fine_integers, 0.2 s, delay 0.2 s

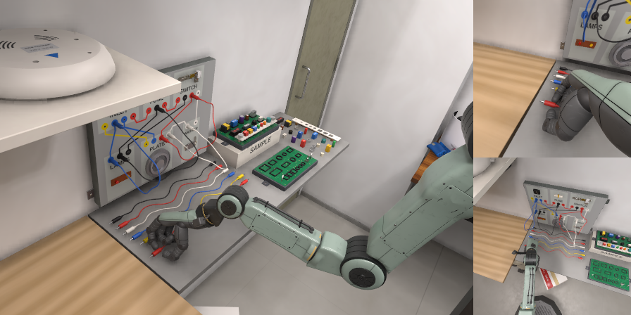R 375 533 -2, -29 39 -87, 81 59 0, 8, tips 23 37 128, 24 76 130, 8 52 90, -13 48 80. Base. Camera -302 610 790, 78 -29 -55, -26 -96 13
37465,53315,-231,-12121,-23808,-3142,821,2273,3672,12797,2364,7596,13026,827,5210,8989,-1333,4848,7977,0,0,0

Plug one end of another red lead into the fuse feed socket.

37701,53556,-308,-12118,-23809,-3153,120,2282,4126,12848,2464,6954,13065,826,5216,9005,-1335,4846,7986,8,0,0
